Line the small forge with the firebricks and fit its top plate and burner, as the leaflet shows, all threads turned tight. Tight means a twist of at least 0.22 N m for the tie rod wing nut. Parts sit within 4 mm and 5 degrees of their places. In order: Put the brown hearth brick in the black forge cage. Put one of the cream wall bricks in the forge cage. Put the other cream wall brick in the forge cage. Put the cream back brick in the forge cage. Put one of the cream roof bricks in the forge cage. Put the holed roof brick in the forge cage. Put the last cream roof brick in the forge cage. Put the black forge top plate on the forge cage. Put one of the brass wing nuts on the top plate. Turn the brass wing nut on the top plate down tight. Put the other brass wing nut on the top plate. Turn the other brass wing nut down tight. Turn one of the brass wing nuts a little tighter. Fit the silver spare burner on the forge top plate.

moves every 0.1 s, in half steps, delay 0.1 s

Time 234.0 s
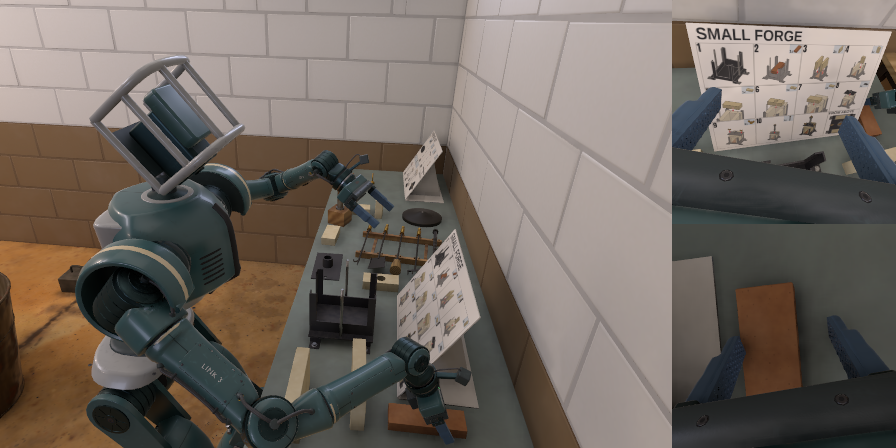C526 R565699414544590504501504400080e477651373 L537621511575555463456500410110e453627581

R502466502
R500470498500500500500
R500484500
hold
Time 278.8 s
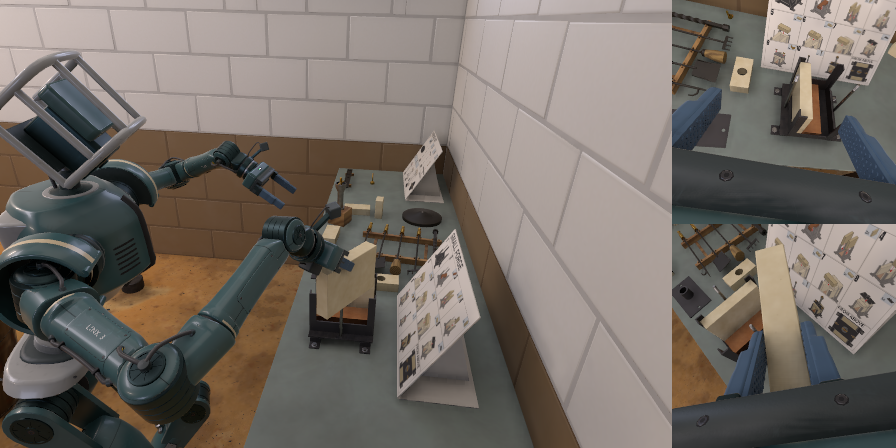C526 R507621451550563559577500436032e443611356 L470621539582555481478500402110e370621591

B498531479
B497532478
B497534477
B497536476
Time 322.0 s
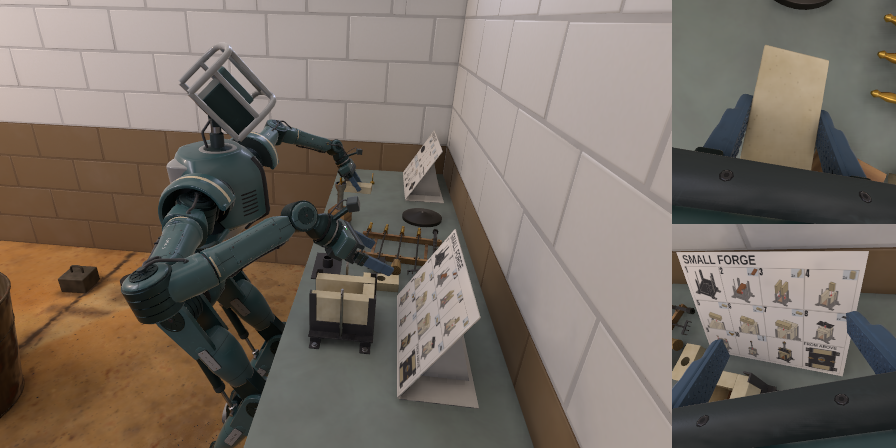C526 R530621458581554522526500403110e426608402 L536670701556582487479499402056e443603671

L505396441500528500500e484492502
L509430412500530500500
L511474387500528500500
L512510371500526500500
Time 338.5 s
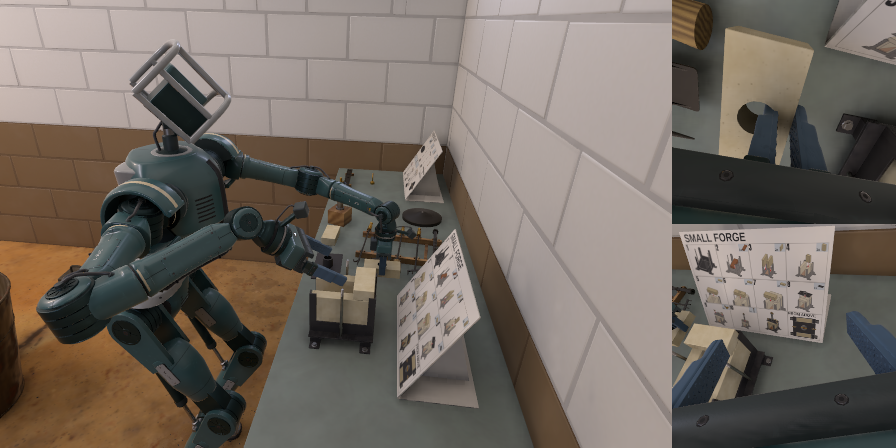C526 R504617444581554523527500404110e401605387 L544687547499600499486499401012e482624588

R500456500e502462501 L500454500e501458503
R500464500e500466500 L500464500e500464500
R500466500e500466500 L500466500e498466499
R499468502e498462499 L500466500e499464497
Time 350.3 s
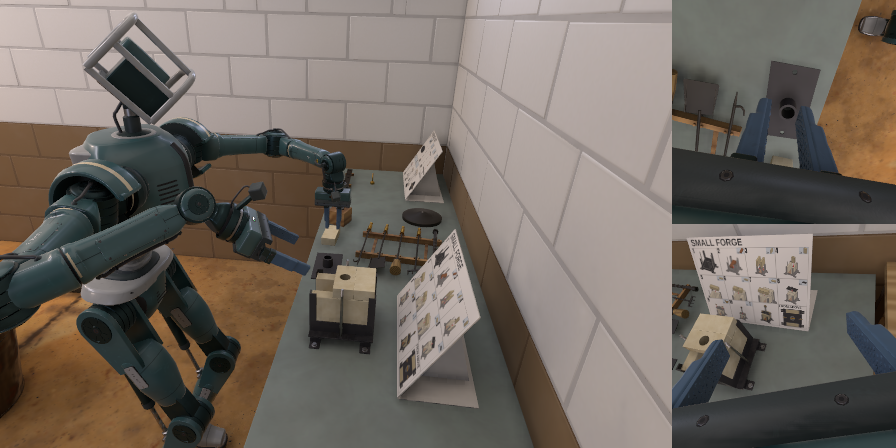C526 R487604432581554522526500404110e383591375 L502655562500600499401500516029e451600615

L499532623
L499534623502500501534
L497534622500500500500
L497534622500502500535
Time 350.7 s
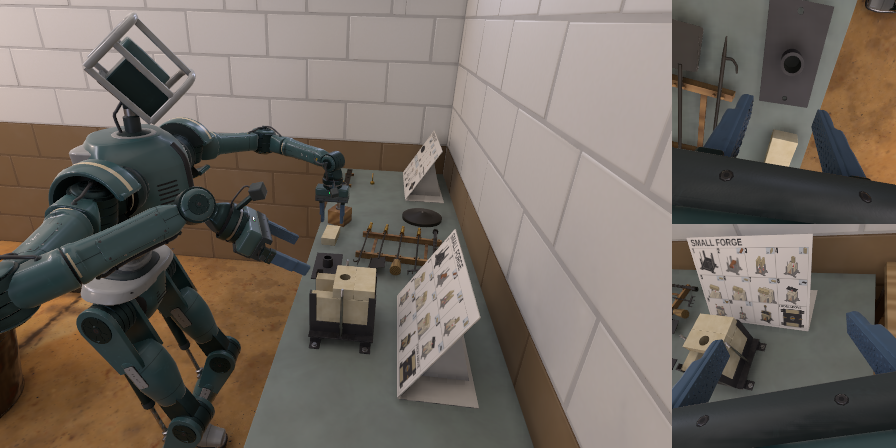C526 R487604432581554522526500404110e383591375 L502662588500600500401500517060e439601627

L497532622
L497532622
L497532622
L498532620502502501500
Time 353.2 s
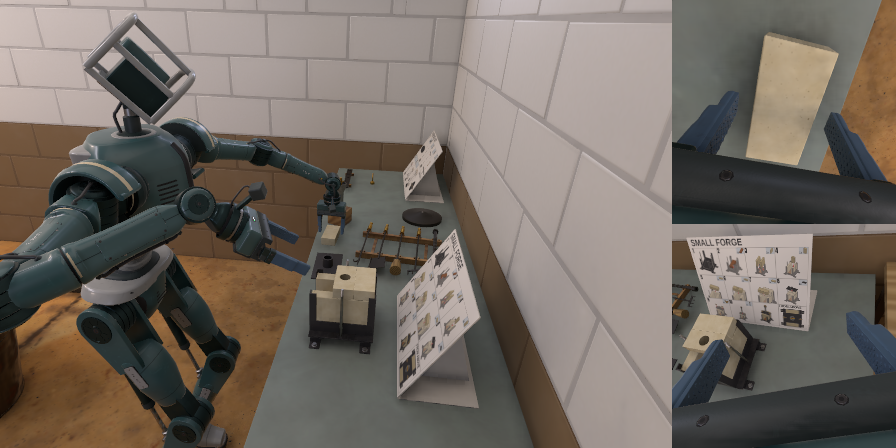C526 R487604432581554522526500404110e383591375 L502699637500600499402500520081e435612627

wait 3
L499500502
L498500504500500500460
L499500502500500500460
L500500500500500500460
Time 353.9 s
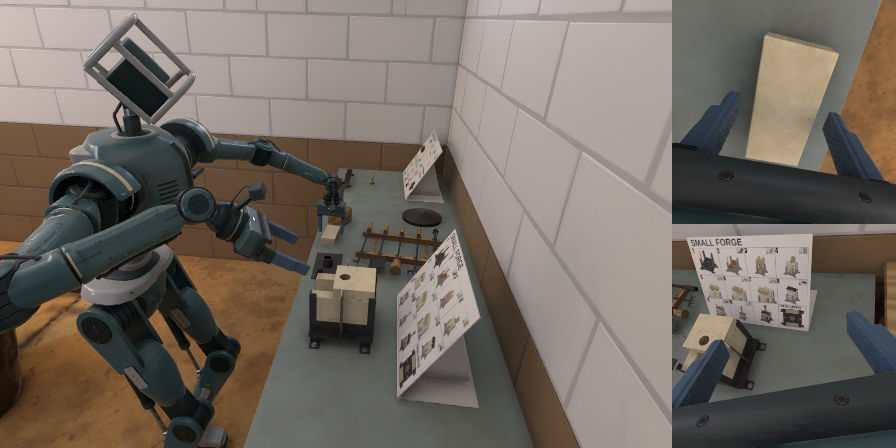C526 R487604432581554522526500404110e383591375 L502699637500600499402500520077e435612627

L500500500500500500460
L500500500500500500460
L500500500500500500490
L500498500500500500490
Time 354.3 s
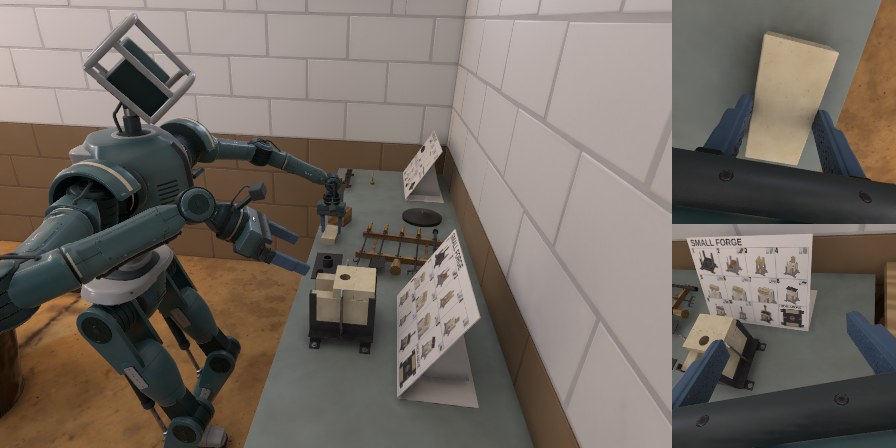C526 R487604432581554522526500404110e383591375 L502699637500600499402500520056e435612627

L500488500499500497490
L500472500
L500458500500500500500
L500452500
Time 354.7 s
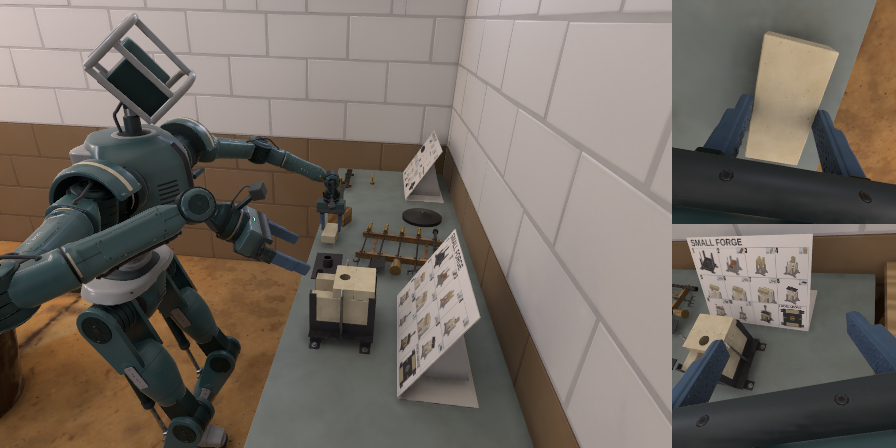C526 R487604432581554522526500404110e383591375 L502695637501600499402501520056e434610628

L500460500
L500472500
L501486498
L500494500
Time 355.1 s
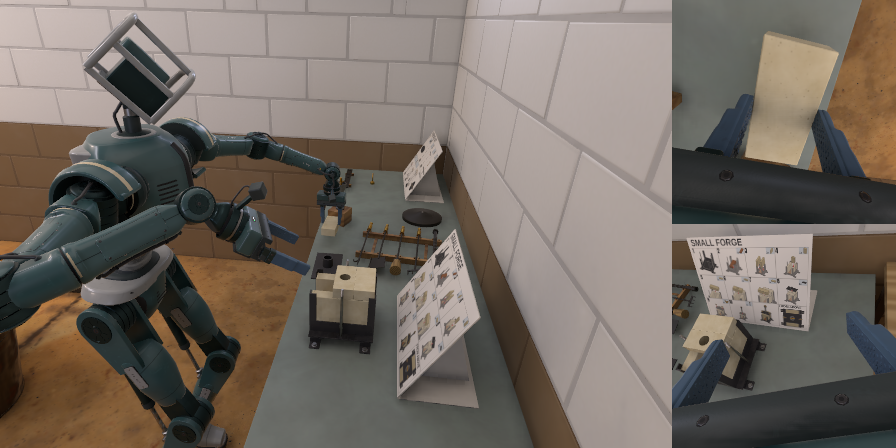C526 R487604432581554522526500404110e383591375 L502688637500600499402500520056e432607631

hold
hold
L500476476500498500500
L499452449
L499428425500498500500
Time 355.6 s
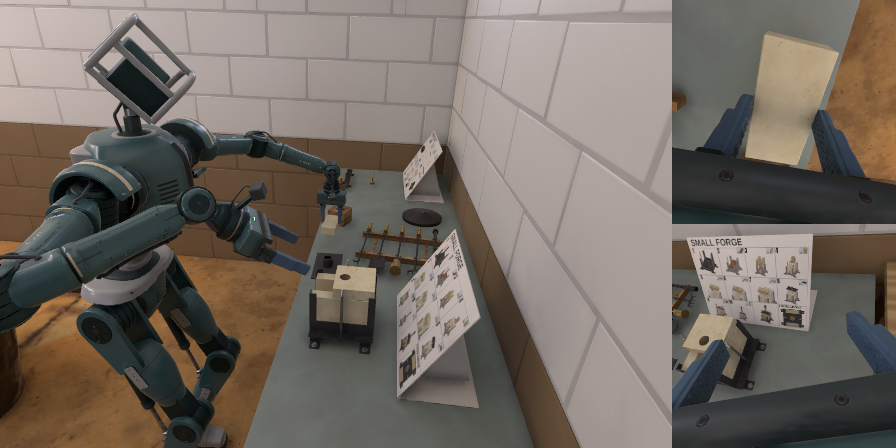C526 R487604432581555522526500404110e383591375 L502684634500600499402500520056e431606631

L497420411
L496420402500498500500
L497426395500498500500
L496436388
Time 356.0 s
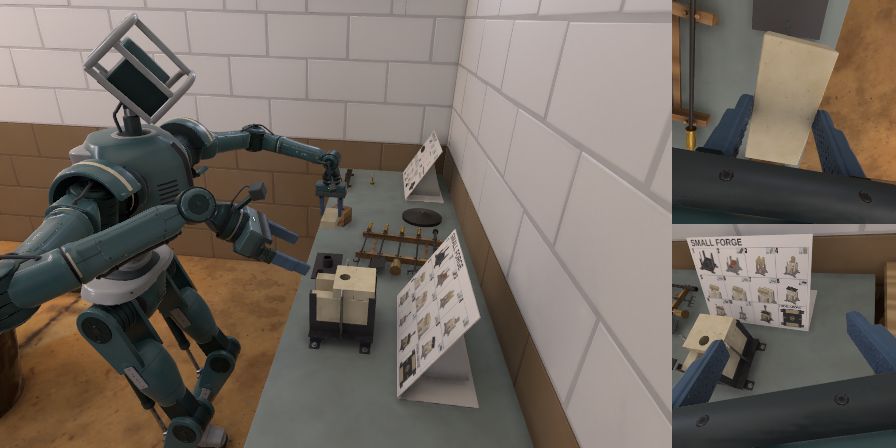C526 R487604432581554522526500404110e383591375 L501668615500600500402500518056e429601634

L497448382498498499500
L496460378498496499500e537490477
L495466375e548494467
L496470373499498502500
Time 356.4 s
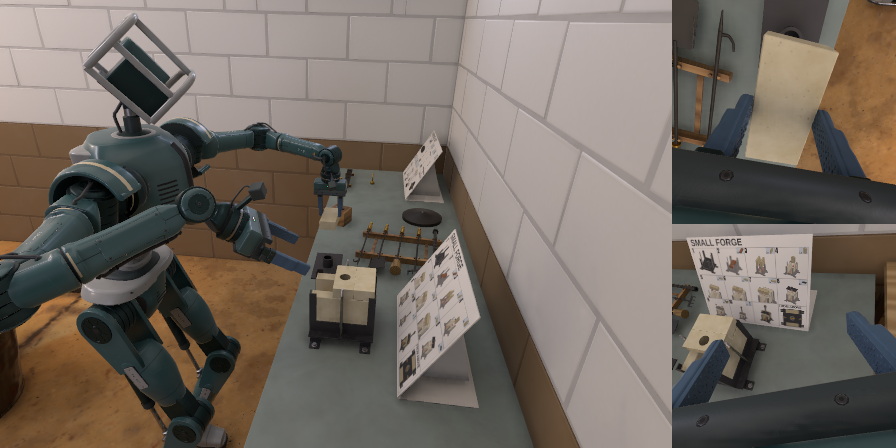C526 R487604432581554522526500404110e383591375 L500658590501600500401501516056e434599630

L496472373
L496470373500498500500
L495470375
L495470375500498500500
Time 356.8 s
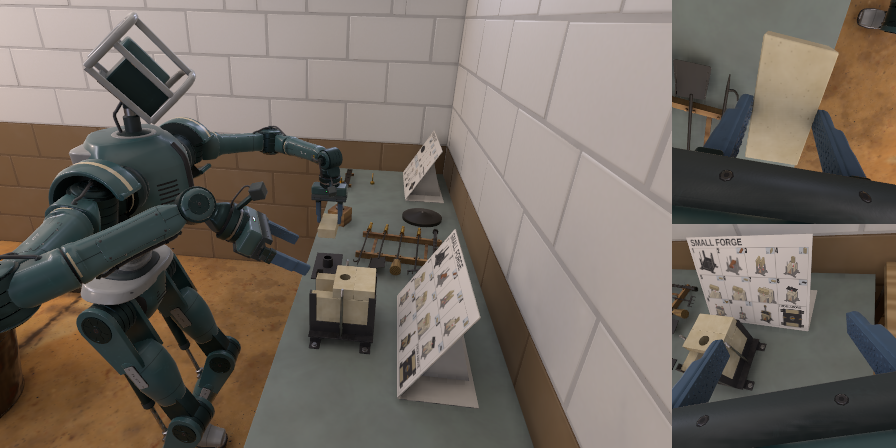C526 R487604432581555522526500404110e383591375 L499652564500600500401500515056e446599620

L494474374
L494478372498498499500
L494484372498498499500e550490410
L496498373500498500500
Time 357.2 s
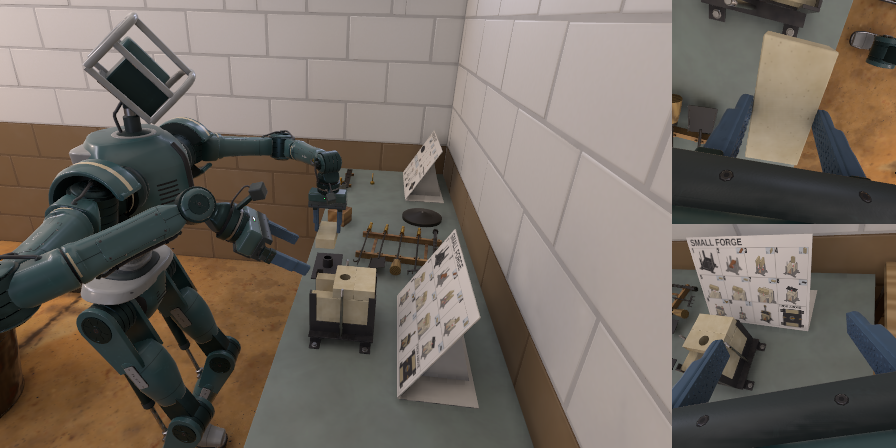C526 R487604432581555522526500403110e383591375 L498647537500600500401500514056e459599604

L496510378500498500500
L496520388
L495522405
L497520430499498497500
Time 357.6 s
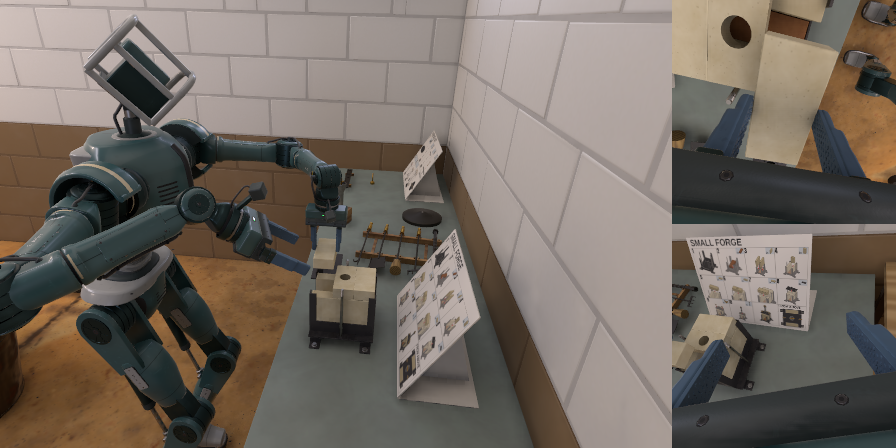C526 R487604432581555522526500403110e383592375 L497649512499600500401499512056e467599583

L498514455
L499506478
hold
hold
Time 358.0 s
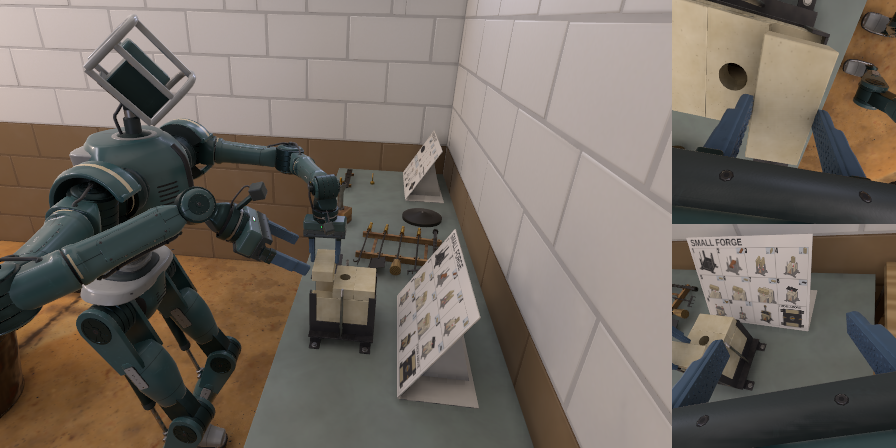C526 R487604432581554522526500404110e383592375 L497652503500600500401500511056e468600573

hold
hold
L498510499500502496500
L495520496498504490500
L495524496498504490500
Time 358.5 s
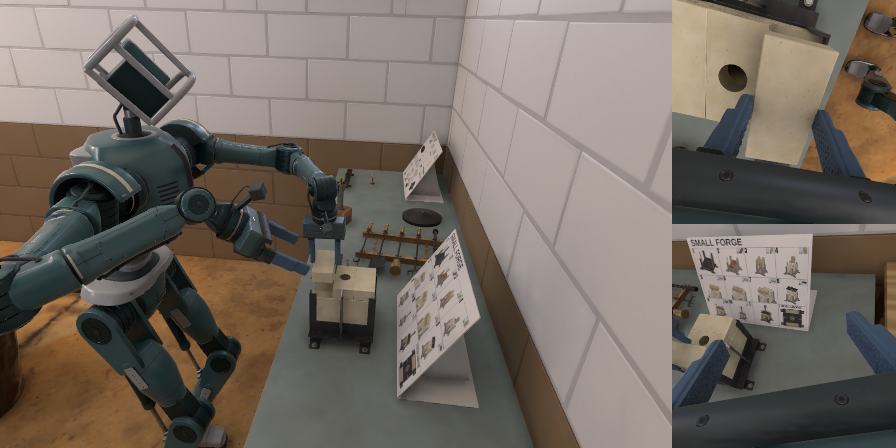C526 R487604432581554522526500404110e383592375 L496653503502600500401502512056e468600573

L498522499
L500522500
L503518499
L501510498
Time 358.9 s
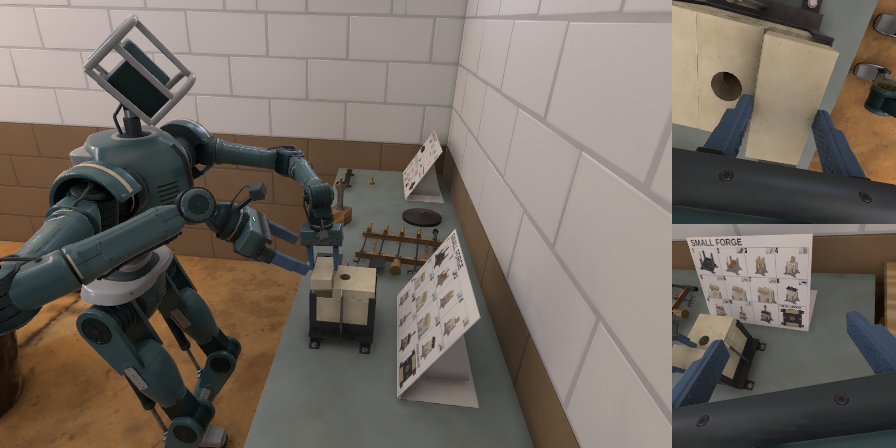C526 R487604432581555522526500404110e383592375 L496658503506600499401506514056e467603575

hold
L500498500
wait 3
L500500500
L500504500501498498500
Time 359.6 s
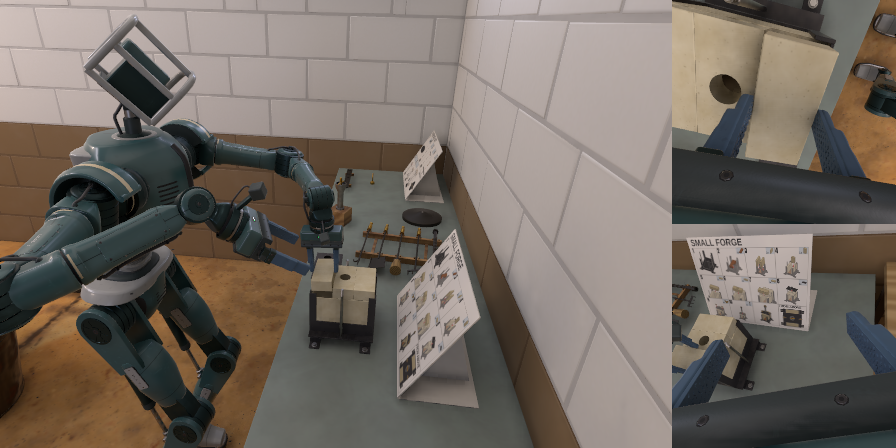C526 R487604432581554522526500404110e383592375 L496659503506600499401506514056e467604574

L500510500
L499510497
L500510500
L500510500
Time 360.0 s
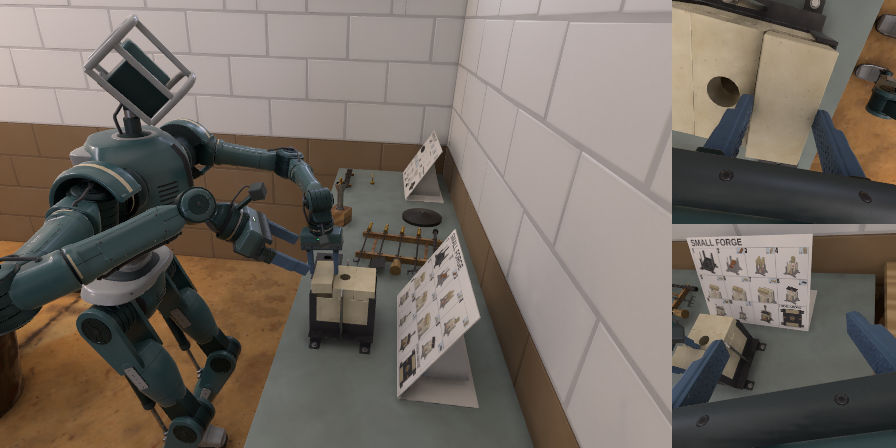C526 R487604432581554522526500404110e383592375 L496661503506600499401506513056e467604574

L499510502
L500510500
L500510500
L500510500
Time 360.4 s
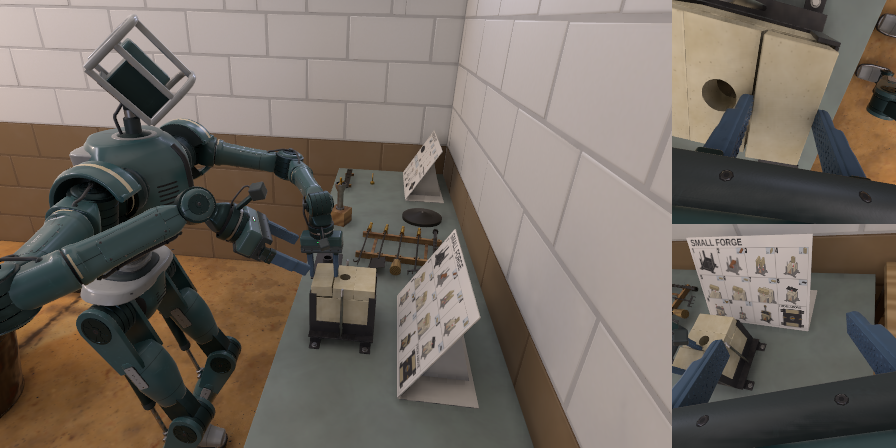C526 R487604432581554522526500404110e383592375 L496663503506600499401506513056e467605574

L500498500
hold
hold
hold
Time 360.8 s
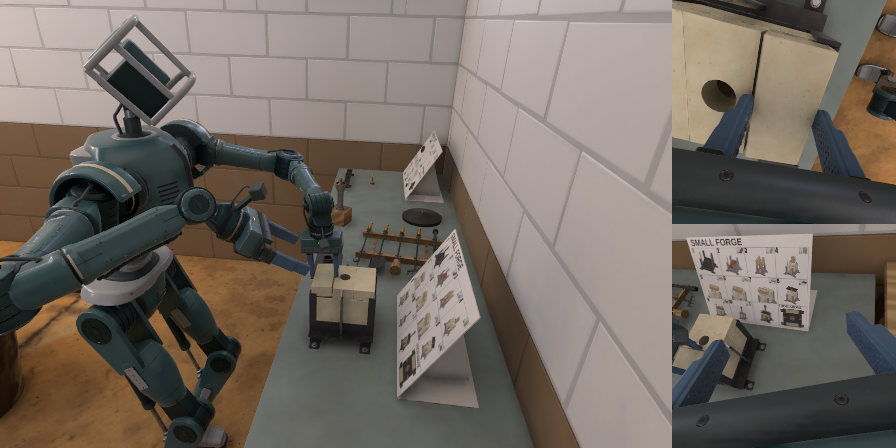C526 R487604432581555522526500404110e383592375 L496663503506600499401506513056e467606574

hold
hold
L500500500500500500510
L498500499500500500506
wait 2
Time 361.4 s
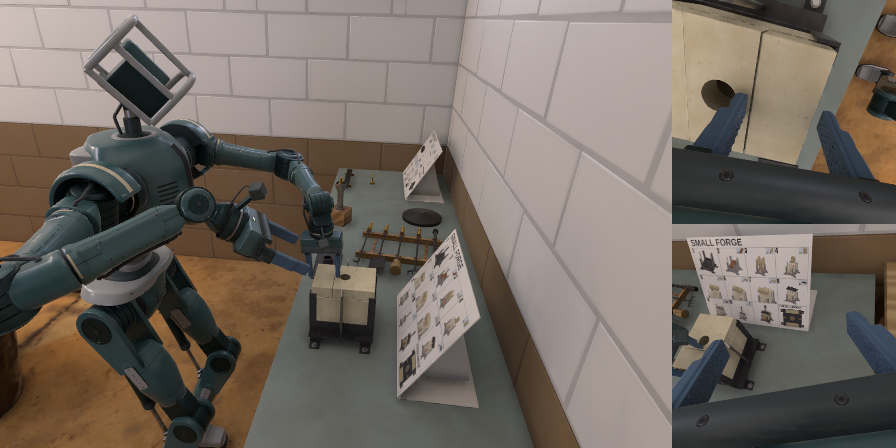C526 R487604432581554522526500404110e383592375 L496663503506600499401506513063e467606574

L500498500
L500480500
L496458500
L486444502
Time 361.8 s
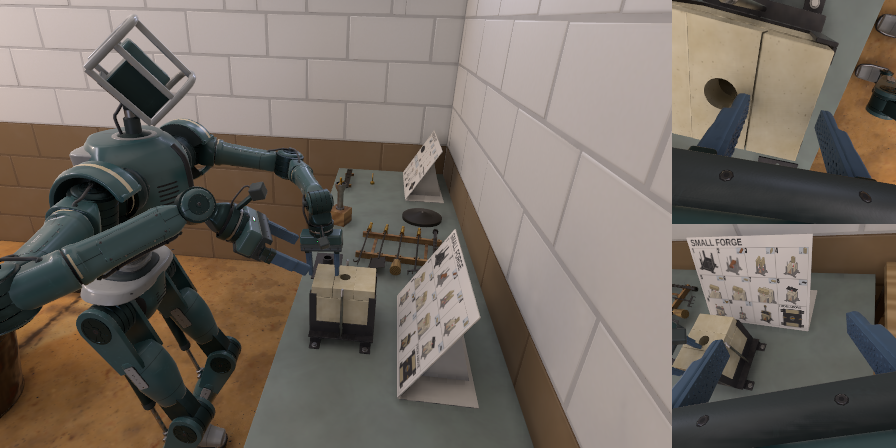C526 R487604432581554522526500404110e383592375 L496660503506600499401506513062e467605574

L477442503
L477452503
L484466501
L493484501
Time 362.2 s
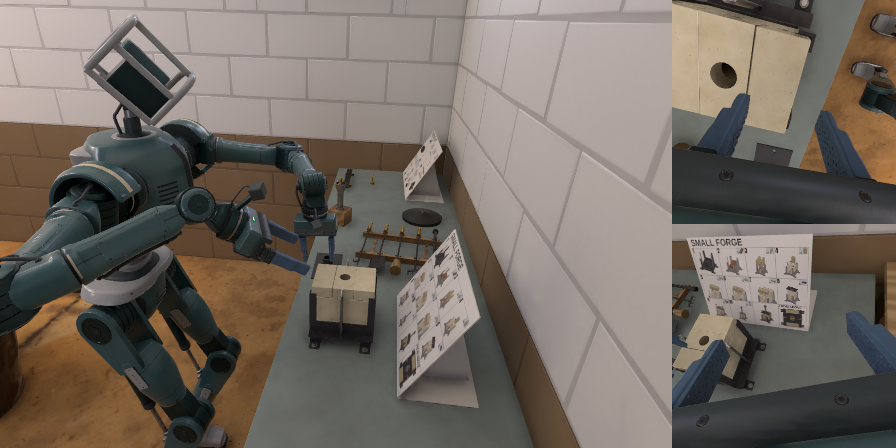C526 R487604432581554522526500404110e383592375 L492650503507600499401507513062e468600576

hold
L500500500
hold
L500498504500498500500
L499488530491492500500
